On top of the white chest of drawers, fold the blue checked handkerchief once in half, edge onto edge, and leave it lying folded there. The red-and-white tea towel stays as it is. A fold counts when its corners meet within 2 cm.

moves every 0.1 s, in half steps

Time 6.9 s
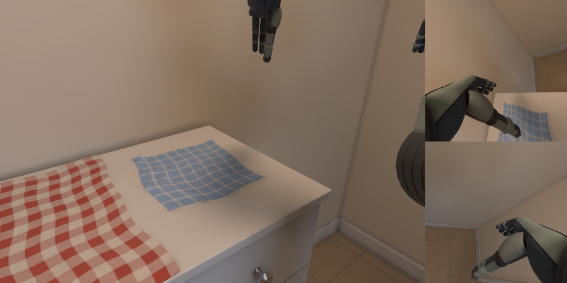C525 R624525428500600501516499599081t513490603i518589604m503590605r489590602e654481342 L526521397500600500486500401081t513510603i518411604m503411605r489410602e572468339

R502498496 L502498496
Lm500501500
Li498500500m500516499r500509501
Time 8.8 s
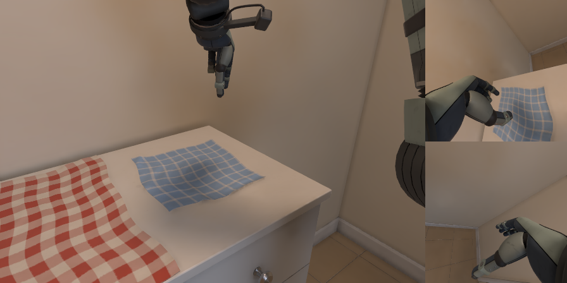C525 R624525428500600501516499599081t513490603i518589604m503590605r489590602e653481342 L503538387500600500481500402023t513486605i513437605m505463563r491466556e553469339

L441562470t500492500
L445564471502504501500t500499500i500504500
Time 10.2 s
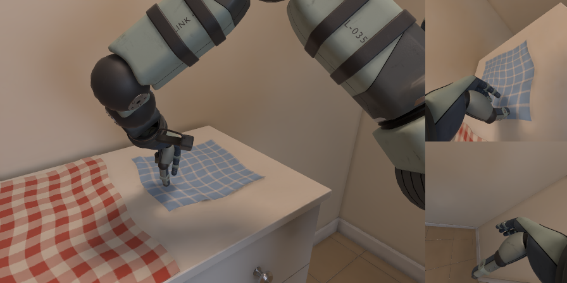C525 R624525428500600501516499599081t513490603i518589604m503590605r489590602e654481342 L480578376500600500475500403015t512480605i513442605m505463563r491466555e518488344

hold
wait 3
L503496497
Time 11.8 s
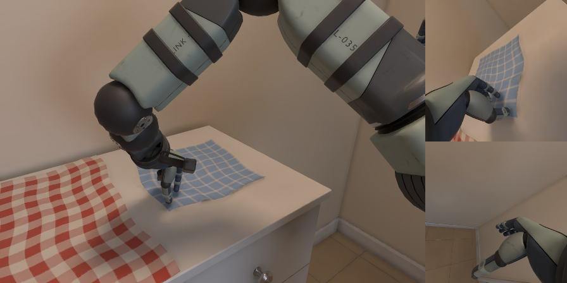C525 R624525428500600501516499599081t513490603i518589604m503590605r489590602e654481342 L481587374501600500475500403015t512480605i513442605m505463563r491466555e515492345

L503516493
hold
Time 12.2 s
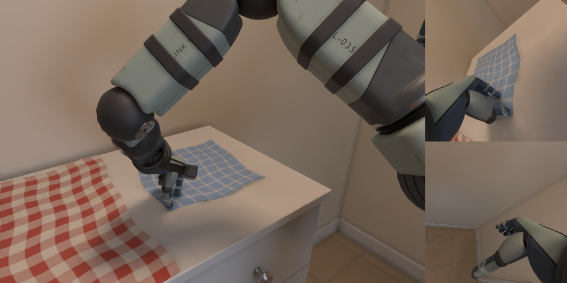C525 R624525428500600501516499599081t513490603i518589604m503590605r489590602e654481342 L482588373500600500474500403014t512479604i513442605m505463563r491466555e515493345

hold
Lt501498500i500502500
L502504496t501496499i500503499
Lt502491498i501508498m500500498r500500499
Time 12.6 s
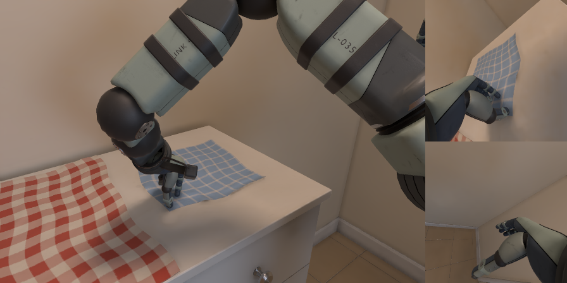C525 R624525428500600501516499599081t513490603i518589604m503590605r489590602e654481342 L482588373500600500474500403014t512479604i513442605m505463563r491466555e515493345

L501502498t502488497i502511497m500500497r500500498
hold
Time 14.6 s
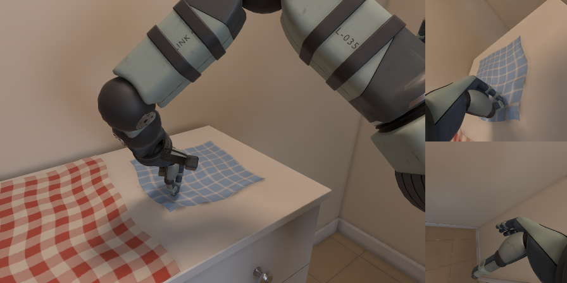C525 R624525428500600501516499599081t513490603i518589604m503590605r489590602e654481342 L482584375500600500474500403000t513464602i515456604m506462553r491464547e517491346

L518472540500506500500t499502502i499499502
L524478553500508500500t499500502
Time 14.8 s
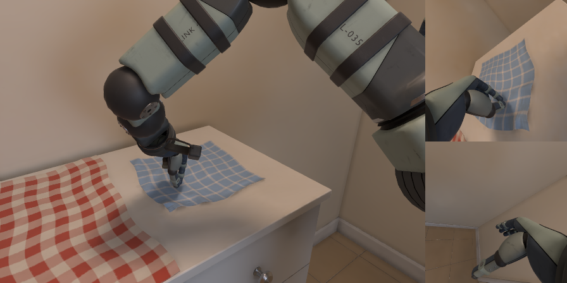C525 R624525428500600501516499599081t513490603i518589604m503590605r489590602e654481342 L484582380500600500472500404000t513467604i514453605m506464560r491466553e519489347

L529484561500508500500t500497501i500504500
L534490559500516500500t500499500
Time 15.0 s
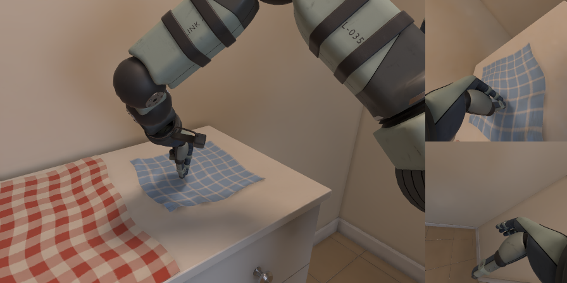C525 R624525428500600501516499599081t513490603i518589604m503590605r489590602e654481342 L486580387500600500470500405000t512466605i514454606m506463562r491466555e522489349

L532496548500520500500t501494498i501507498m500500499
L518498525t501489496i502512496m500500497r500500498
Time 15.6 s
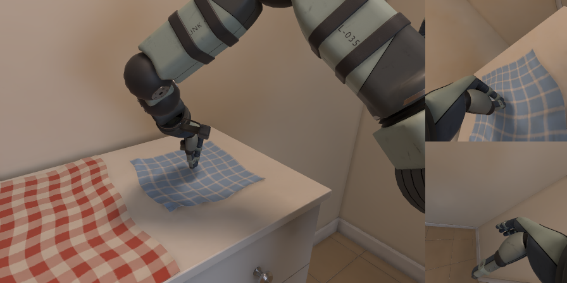C525 R624525428500600501516499599081t513490603i518589604m503590605r489590602e654481342 L490579393500600500461501408000t512466605i514457605m506463559r491466553e523490351

Lt500496498i500503499
Lt500496498i500502499m500500501
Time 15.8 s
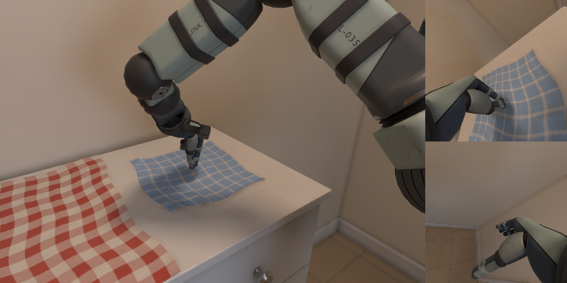C525 R624525428500600501516499599081t513490603i518589604m503590605r489590602e654481342 L490580393500600500461501408000t512466605i514458605m506463557r491466551e523490351

Lm500500502r500500501
Lt501494498i501503499
Lt501496499i501501500
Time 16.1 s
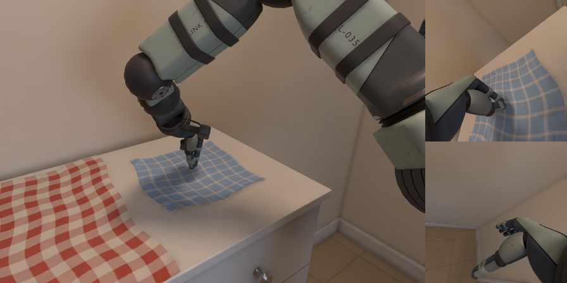C525 R624525428500600501516499599081t513490603i518589604m503590605r489590602e654481342 L490580393500600500461500408000t512467605i515459605m506463559r491466552e523490351

Lm500500501r500500501
Lt500495498r500500501
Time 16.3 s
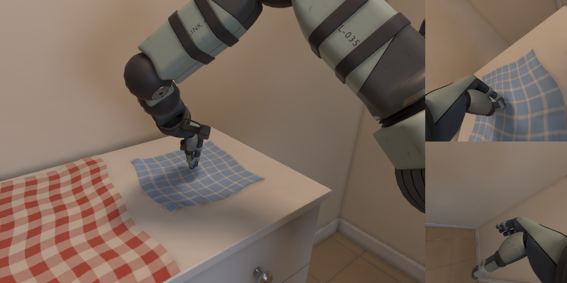C525 R624525428500600501516499599081t513490603i518589604m503590605r489590602e654481342 L490580393500600500461501408000t512466605i515457606m506463560r491466553e523490351

Lt500494498i500503499
L497498486500498500500t500498499i500500499
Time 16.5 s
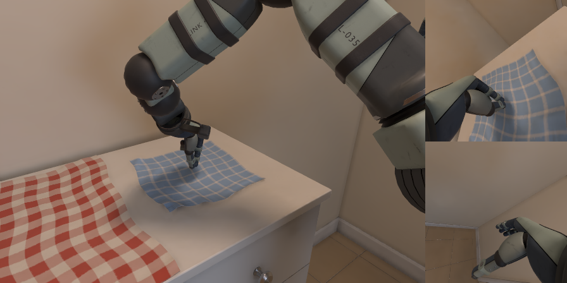C525 R624525428500600501516499599081t513490603i518589604m503590605r489590602e654481342 L490580393500600500461500408000t512466604i515457606m506463560r491466553e523490351

L490496470500494500500t500507500i499491501m500500501r500500501
L483496452500492500500t500515500i498484500m500500502r500500502
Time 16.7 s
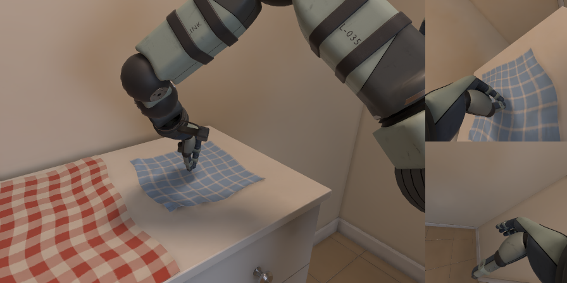C525 R624525428500600501516499599081t513490603i518589604m503590605r489590602e654481342 L489579391500600500463500407000t512467604i515455606m506463560r491466553e522489350

L477496439500490500500t500515500i498485500
L473496433500488500500
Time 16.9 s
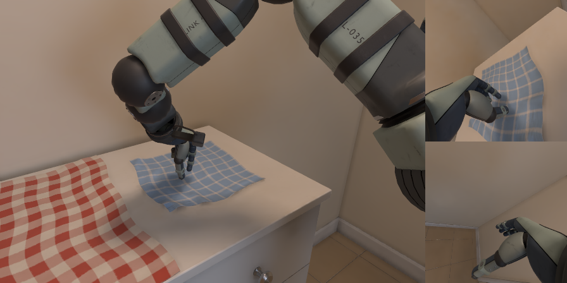C525 R624525428500600501516499599081t513490603i518589604m503590605r489590602e654481342 L486579383500600500467500406013t512479604i513443606m506463562r491466555e521489348

L473496433500486500500t500504500
L478498443499488502500i500499500
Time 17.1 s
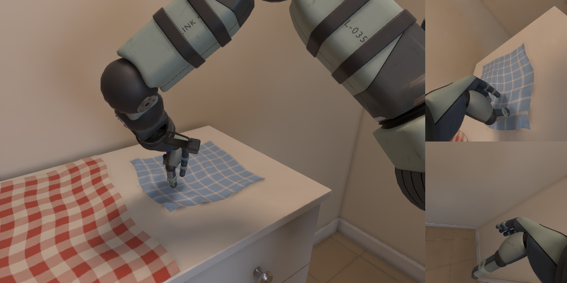C525 R624525428500600501516499599081t513490603i518589604m503590605r489590602e654481342 L483579376500600500472500404016t512481604i513441606m506463562r491466555e519488345

L484498459499492502500
L492498477500496500500t501499500i500501500
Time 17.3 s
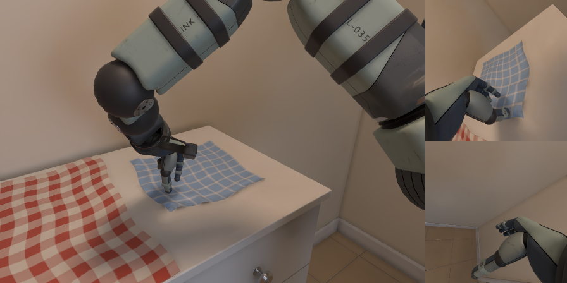C525 R624525428500600501516499599081t513490603i518589604m503590605r489590602e654481342 L482579372500600500474500403016t512481604i513441606m506463562r491466555e519488343

hold
L502498496
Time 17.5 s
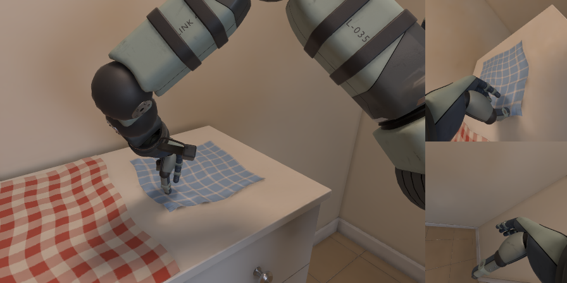C525 R624525428500600501516499599081t513490603i518589604m503590605r489590602e654481342 L481579372500600500474500403015t513480604i513441606m506463562r491466555e518488343

hold
hold
L503506497
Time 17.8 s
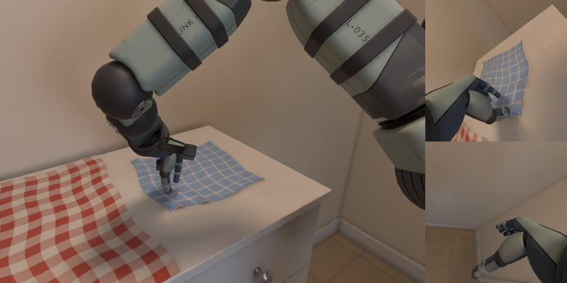C525 R624525428500600501516499599081t513490603i518589604m503590605r489590602e654481342 L481579372500600500474500403015t513480604i513441606m506463562r491466555e518488343

L503518497
L502524494
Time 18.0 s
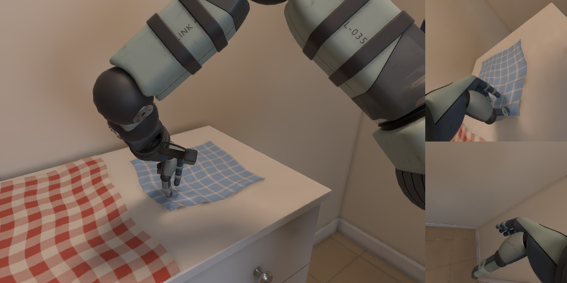C525 R624525428500600501516499599081t513490603i518589604m503590605r489590602e654481342 L482582372500600500474500403015t513480604i513441606m506463562r491466555e518489343

L502524494
L503524497
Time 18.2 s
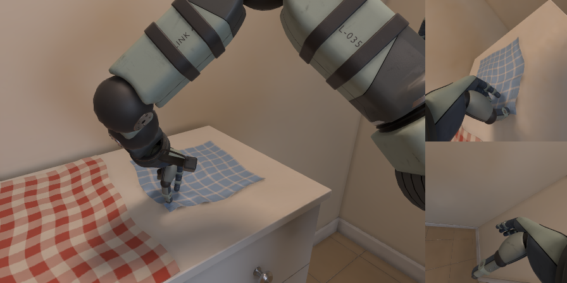C525 R624525428500600501516499599081t513490603i518589604m503590605r489590602e654481342 L482585371500600500474500403015t513480604i513441606m506463562r491466555e516490344

L505524498
L503518497
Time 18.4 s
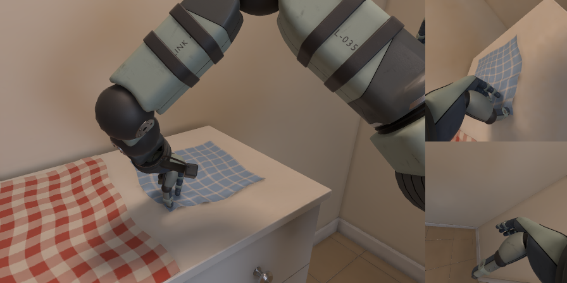C525 R624525428500600501516499599081t513490603i518589604m503590605r489590602e654481342 L482587372500600500474500403015t513480604i513441606m506463562r491466555e515492344

L503514497
hold
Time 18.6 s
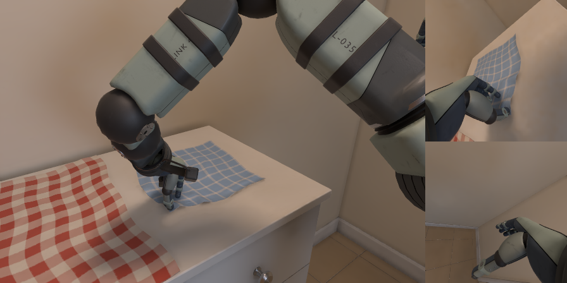C525 R624525428500600501516499599081t513490603i518589604m503590605r489590602e654481342 L482588372500600500474500403015t513480604i513442605m506463562r491466555e515493344

L502504496
hold
hold
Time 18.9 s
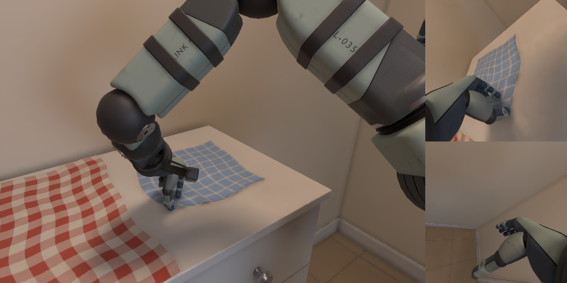C525 R624525428500600501516499599081t513490603i518589604m503590605r489590602e654481342 L482588372500600500474500403015t513480604i513442605m506463562r491466555e515493344

Lt500498500i500502500
Li500503499
Lt501494499i501508498m500500499r500500499
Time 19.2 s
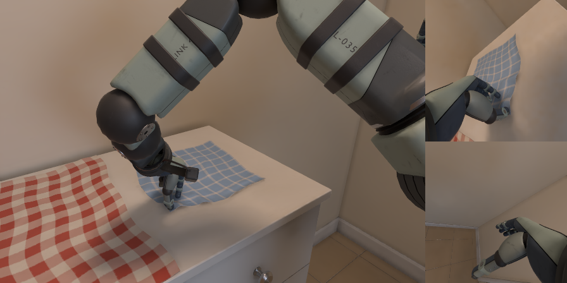C525 R624525428500600501516499599081t513490603i518589604m503590605r489590602e654481342 L482588372500600500474500403013t513479604i513443605m506463562r491466555e515493344

Lt501489498i501512497m500500497r500500498
hold
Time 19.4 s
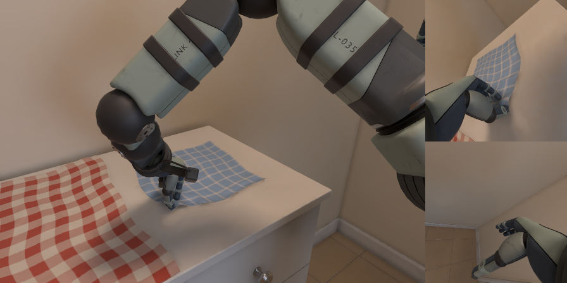C525 R624525428500600501516499599081t513490603i518589604m503590605r489590602e654481342 L482588371500600500474500403004t513473603i514451603m506463560r491466554e515493344

Lt501492498m500500497r500500498
Lt500495499i500504499m500500497r500500498
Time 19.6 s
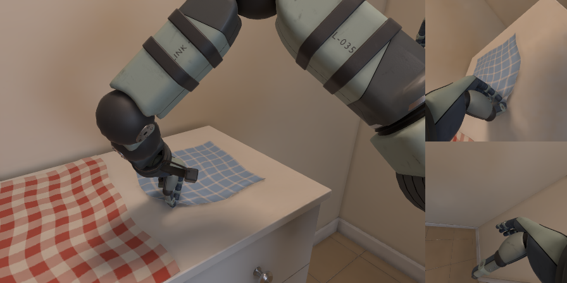C525 R624525428500600501516499599081t513490603i518589604m503590605r489590602e654481342 L482589371500600500474500403000t514469602i514453603m506463558r491466553e515493344

Lr500500498
Lt500498500i500503500m500500497r500500498
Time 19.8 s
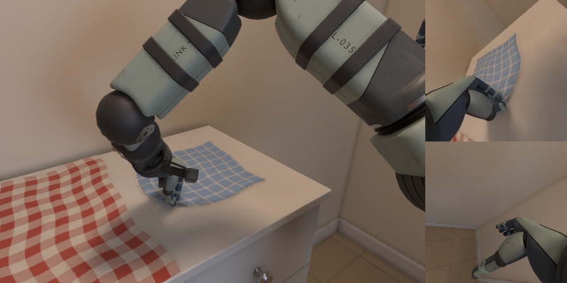C525 R624525428500600501516499599081t513490603i518589604m503590605r489590602e654481342 L482589371500600500474500403000t513467602i514455602m506463557r491466551e515493344

Lt500497500i500503500r500500498
Lm500500498r500500498
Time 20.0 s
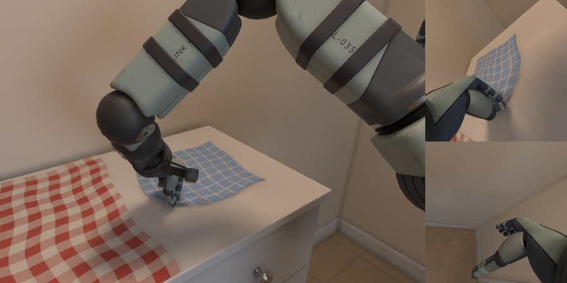C525 R624525428500600501516499599081t513490603i518589604m503590605r489590602e654481342 L482588371500600500474500403000t513467602i514455603m506463555r491466550e515493344

Lt500496499i500504499m500500498r500499498
Lt500495499i501505499r500499498
Lm500499498r500499498
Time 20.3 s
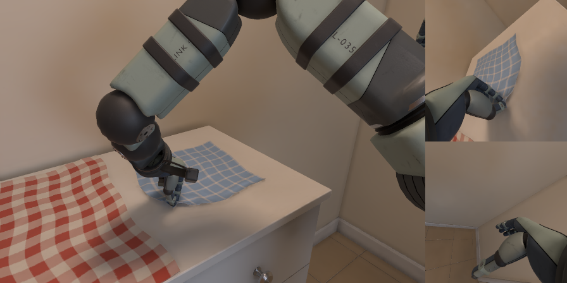C525 R624525428500600501516499599081t513490603i518589604m503590605r489590602e654481342 L482588372500600500474500403000t513467603i514455604m506463554r491465548e515493344

Li501505498
Lt500494498i501506498r500499499
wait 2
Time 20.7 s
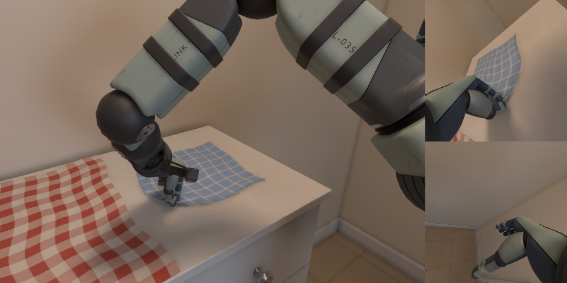C525 R624525428500600501516499599081t513490603i518589604m503590605r489590602e654481342 L482588372500600500474500403000t513467603i514455604m506462552r491464547e515493344

L502494501
L503486503
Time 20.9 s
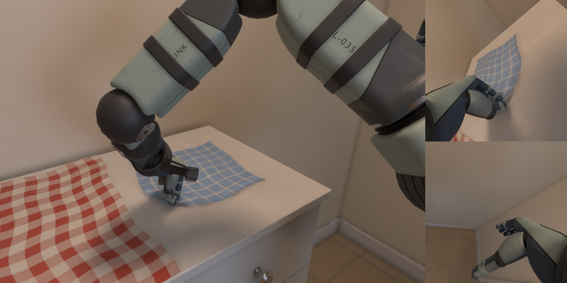C525 R624525428500600501516499599081t513490603i518589604m503590605r489590602e654481342 L482588372500600500474500403000t513467603i514455604m506462552r491464547e515493344

L507478509t500493498
L508472516
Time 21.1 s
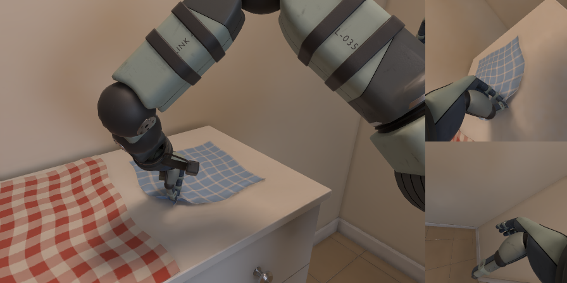C525 R624525428500600501516499599081t513490603i518589604m503590605r489590602e654481342 L482586373500600500474500403000t513467603i514455604m506462552r491464547e516491345

L512472529500504500500i501507498
L516474541500506500500
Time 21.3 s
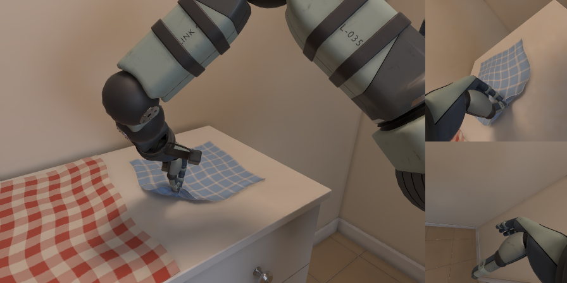C525 R624525428500600501516499599081t513490603i518589604m503590605r489590602e654481342 L484583377500600500473500404000t513467603i514455604m506462552r491464547e518490345

L521478554500506500500
L526482563500508500500t500492498i501508497
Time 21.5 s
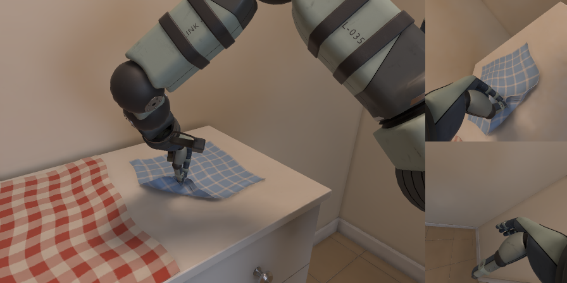C525 R624525428500600501516499599081t513490603i518589604m503590605r489590602e654481342 L486580384500600500471500404000t513467603i514456604m506462552r491464547e520489347

L533490563500514500500
L535496557500522500500
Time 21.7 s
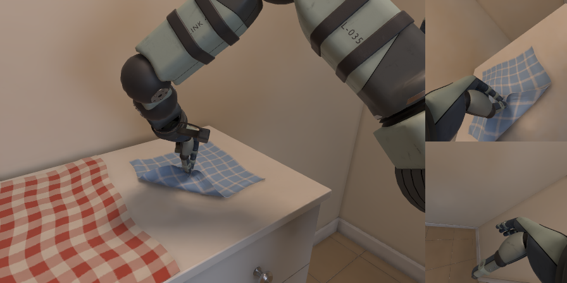C525 R624525428500600501516499599081t513490603i518589604m503590605r489590602e654481342 L489580391500600500465500406000t513467604i514455605m506462552r491464547e522489350

L538498550502526501500t501491497
L542500545502528501500i502509497
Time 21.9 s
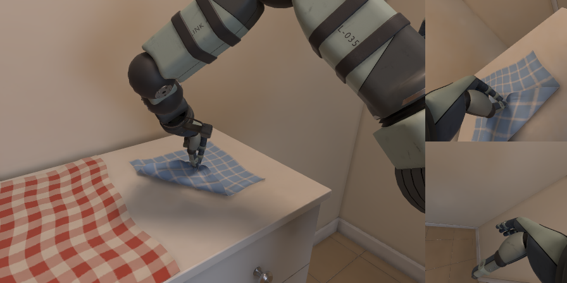C525 R624525428500600501516499599081t513490603i518589604m503590605r489590602e654481342 L493580396500600500456500410000t513467604i514455605m506462552r491464547e523490352

L545502542500530500500
L547502538500532500500
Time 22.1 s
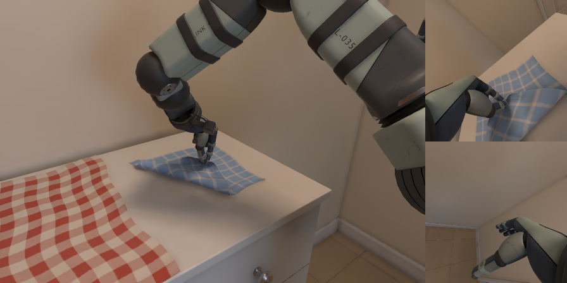C525 R624525428500600501516499599081t513490603i518589604m503590605r489590602e654481342 L498580401500600500446500416000t514467604i515456605m506462552r491464547e524491354

L547506532500532500500i501509496
L550508527500532500500
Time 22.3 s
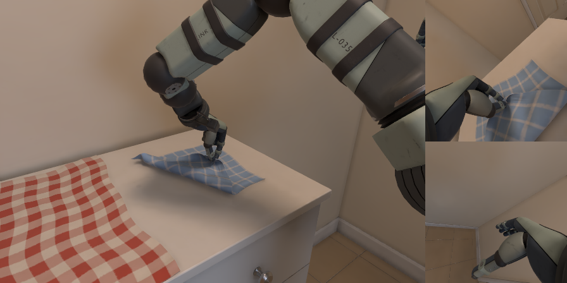C525 R624525428500600501516499599081t513490603i518589604m503590605r489590602e654481342 L503581405500600500436499423000t514467604i515456605m506462552r491464547e525493357

L552506521501534498500
L553502513501536498500
